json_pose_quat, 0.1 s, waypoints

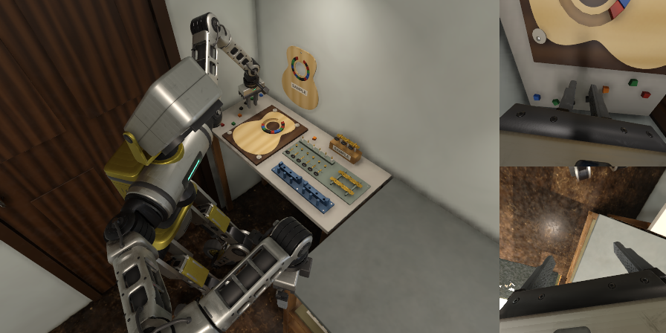R 428 -183 221, 0 0 -100, 0 100 0, 110. L 58 631 49, -7 8 -99, -65 -76 -1, 25. Base. Camera 476 -446 950, -26 60 -76, 95 31 -8
{"right": {"position": [0.428, -0.183, 0.221], "rotation": [0.000, 0.000, -1.000, -0.001], "gripper": 0.110}, "left": {"position": [0.058, 0.631, 0.049], "rotation": [0.024, -0.938, 0.343, 0.047], "gripper": 0.025}, "base": [0.000, 0.000, 0.000]}

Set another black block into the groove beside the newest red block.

{"right": {"rotation": [0.000, 0.000, -1.000, 0.000]}, "left": {"position": [0.039, 0.652, 0.047], "rotation": [0.017, -0.962, 0.267, 0.048]}}
